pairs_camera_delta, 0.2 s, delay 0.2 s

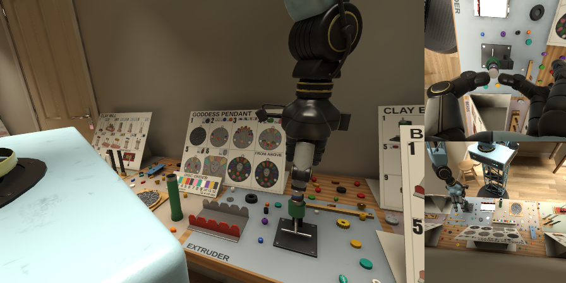R 188 83 430, 1 94 34, 43 -31 85, 13, tips 0 -22 158, 30 110 168, 0 15 161, -30 112 168. Camera 1141, -8 -96 -26

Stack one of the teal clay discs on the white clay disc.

position x=-2 y=-29 z=+23 rotation rx=-1.7 ry=-15.4 rz=-5.6 grip=+15 thumb thumb_x=+0 thumb_y=-6 thumb_z=+0 index index_x=+0 index_y=+12 index_z=-8 middle middle_x=+0 middle_y=+8 middle_z=+0 ring ring_x=+0 ring_y=+9 ring_z=-7
